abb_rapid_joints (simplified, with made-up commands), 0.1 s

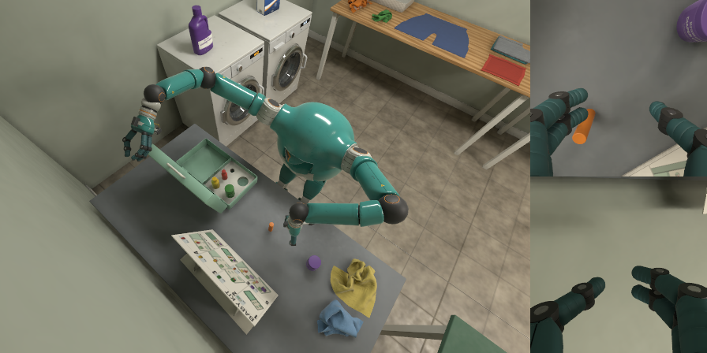R joints 143 99 -97 81 -70 49 96, 662 -435 1206, 84 22 -49, -17 97 15, 28, tips 0 -23 145, 12 22 147, -12 21 147. L joints 144 69 -116 116 -68 66 105, 452 168 912, 0 0 -100, 77 64 0, 66, tips 0 42 145, 12 -41 147, -12 -41 147. Torso joints 391. Base. Camera 821 242 1967, -43 -27 -86, -59 80 5
T_ROB_R: MoveAbsJ [143.4,99.4,-97.2,81.1,-69.6,49.0,95.9], v10, fine, tool0;
T_ROB_R: g_MoveTo 27.8;
T_ROB_R: Set_thumb [0.0,-23.1,145.2];
T_ROB_R: Set_index [11.5,22.0,146.5];
T_ROB_R: Set_middle [-11.5,21.5,146.6];
T_ROB_L: MoveAbsJ [144.3,69.0,-115.9,116.4,-67.8,66.3,104.7], v10, fine, tool0;
T_ROB_L: g_MoveTo 66.0;
T_ROB_L: Set_thumb [0.0,42.2,145.5];
T_ROB_L: Set_index [11.5,-40.7,147.0];
T_ROB_L: Set_middle [-11.5,-41.2,146.6];
Set_torso [390.6];
Set_base [0.0,0.0,0.0];

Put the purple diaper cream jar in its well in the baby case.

T_ROB_R: MoveAbsJ [148.1,101.2,-97.6,86.6,-76.6,65.2,97.5], v300, fine, tool0;
T_ROB_R: g_MoveTo 28.3;
T_ROB_R: Set_thumb [0.0,-23.4,145.3];
T_ROB_R: Set_index [11.5,22.4,146.8];
T_ROB_R: Set_middle [-11.5,21.4,146.1];
T_ROB_L: MoveAbsJ [143.2,77.2,-118.1,115.6,-70.0,68.8,96.9], v400, fine, tool0;
T_ROB_L: g_MoveTo 66.6;
T_ROB_L: Set_thumb [0.0,42.4,145.5];
T_ROB_L: Set_index [11.5,-41.1,147.0];
T_ROB_L: Set_middle [-11.5,-41.5,146.6];
Set_base [0.0,-0.2,0.0];
